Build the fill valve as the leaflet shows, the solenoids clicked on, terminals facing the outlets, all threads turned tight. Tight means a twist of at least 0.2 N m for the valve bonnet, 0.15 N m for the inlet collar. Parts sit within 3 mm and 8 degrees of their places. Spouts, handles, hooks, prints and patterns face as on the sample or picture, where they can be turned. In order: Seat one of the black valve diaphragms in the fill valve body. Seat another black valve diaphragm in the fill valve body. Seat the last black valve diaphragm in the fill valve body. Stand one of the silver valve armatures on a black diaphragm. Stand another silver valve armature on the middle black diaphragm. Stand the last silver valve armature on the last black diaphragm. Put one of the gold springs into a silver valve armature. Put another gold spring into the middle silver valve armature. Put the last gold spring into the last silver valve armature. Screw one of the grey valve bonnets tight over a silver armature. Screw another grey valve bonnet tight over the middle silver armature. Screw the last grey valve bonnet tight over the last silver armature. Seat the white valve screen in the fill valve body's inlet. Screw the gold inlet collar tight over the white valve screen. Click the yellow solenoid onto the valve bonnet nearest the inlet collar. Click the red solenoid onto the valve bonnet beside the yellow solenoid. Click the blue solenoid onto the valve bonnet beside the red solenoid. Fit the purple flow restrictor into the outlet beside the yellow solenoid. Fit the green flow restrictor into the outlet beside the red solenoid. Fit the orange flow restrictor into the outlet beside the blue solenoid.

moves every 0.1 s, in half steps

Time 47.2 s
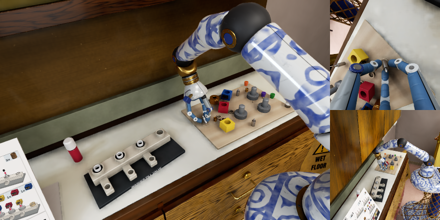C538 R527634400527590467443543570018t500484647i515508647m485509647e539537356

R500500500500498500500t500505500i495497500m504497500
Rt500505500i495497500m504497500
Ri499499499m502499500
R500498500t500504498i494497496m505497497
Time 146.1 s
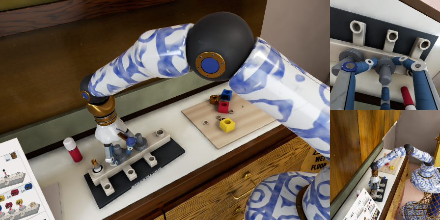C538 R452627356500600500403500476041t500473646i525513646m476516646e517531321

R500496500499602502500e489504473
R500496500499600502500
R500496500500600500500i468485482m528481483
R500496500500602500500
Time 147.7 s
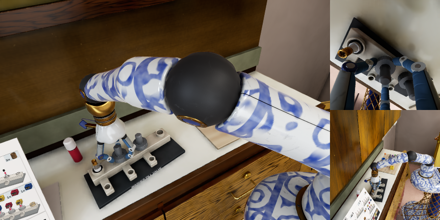C538 R452628356500600500572500569040t500473646i524514646m475515646e510539305

R503496499500560500500
R503496499500554500500
R501496498500544500500
R501494498500526500500
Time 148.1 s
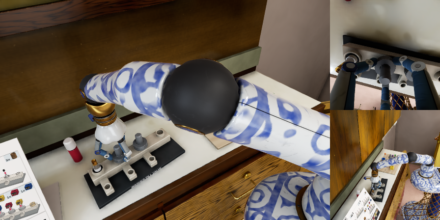C538 R452628356500600500596500529040t500473646i525513646m476516646e509540303

Ri467487482m527480483
hold
hold
R503496499500494500500t500512496i482493493m514489494
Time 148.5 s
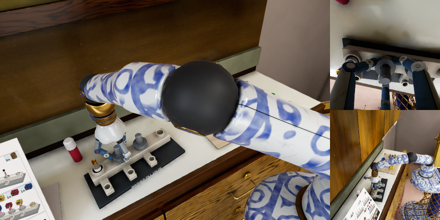C538 R452628356500600500596500527040t500473646i525513646m476516646e509540303

R502496501500488500500t500499500i500499500m501500500
R502496501500486500500i501500500m500501500
R502498501500482500500t500499500i501500500m500501500
R502498501500470500500t500499499i501500499m499501499
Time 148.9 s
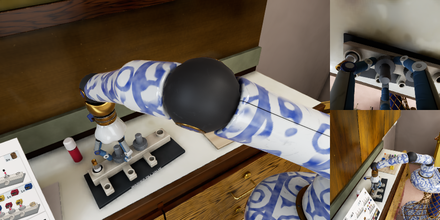C538 R452627356500600500592500540046t500470646i527514647m473517646e509540304

R502498501500456500500t500498499i502500499m499502499e501496503
R502500501500452500500t500495500i505503500m496503500
R501500498500454500500t500498501i498501501m500498501
R500500500500472500500t500498501i496500501m502497501
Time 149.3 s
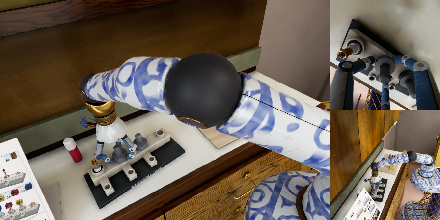C538 R452627356500600500574500568051t500466646i529516647m471518646e510538305

hold
Ri495497500m504497500
Ri495497500m504497500
R500498500500502500500t500505499i493496498m506496498
R501498498500506500500t500515495i481490491m518490492
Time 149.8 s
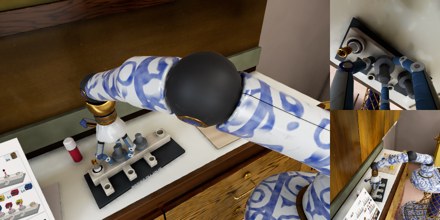C538 R452627356500600500573500568046t500466647i525514648m474515647e510538305

R501500498500524500500t500524490i471484482m529484483
R501500498500542500500t500524490i468482480m531482481
R500498500500554500500t500522490i468484480m529481482
R498498499500558500500i467486480m527480482
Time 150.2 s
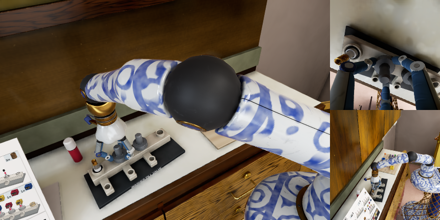C538 R452627356500600500589500546040t500471645i525511646m478516646e509539304

R498498499500552500500i466487480
R500498500499544502500i465490481m524476483
R499496502500528500500i462493481m521473484
Ri463495481m520470483
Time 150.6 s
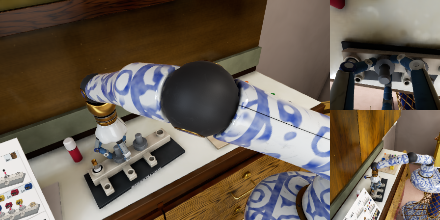C538 R452628356500600500598500518040t500471645i527505645m482521645e508540302

R501496498500504500500i462498481m520468482
hold
Rt500517494i470496486m518475487
R501496498500494500500t500506498i490498497m506492497
